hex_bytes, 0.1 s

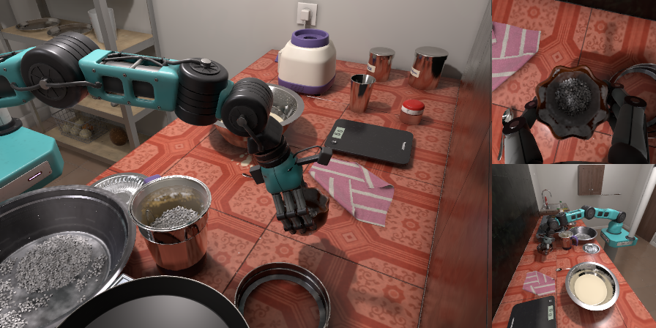R 96 468 484, 43 90 -8, -20 0 -98, 80, tips 0 -50 122, 19 42 123, 0 45 123, -19 41 123. Camera 571, -1 60 80, 100 2 0

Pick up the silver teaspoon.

83E7F9773800800800621800800800800800800800800800800800800
